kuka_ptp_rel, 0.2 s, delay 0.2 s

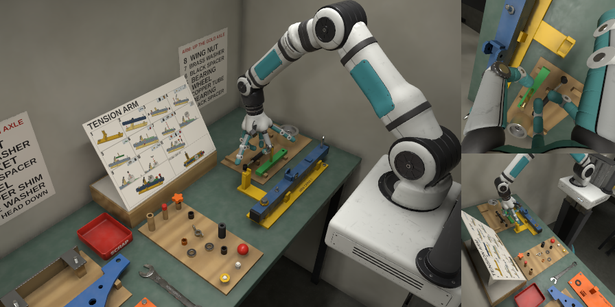R joints 13 48 90 -3 56 13, 570 -129 123, -25 1 -97, 89 -40 -23, 34, tips 0 -25 133, 112 -36 129, 15 20 133, -14 20 133, -113 -37 129. Torso joints 834. Base. Camera -17 802 953, 49 -62 -61, -78 -63 2

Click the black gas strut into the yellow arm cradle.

PTP_REL {A1 1.50, A2 8.45, A3 -12.18, A4 -0.86, A5 5.73, A6 -8.78}
GRIP(34.7)
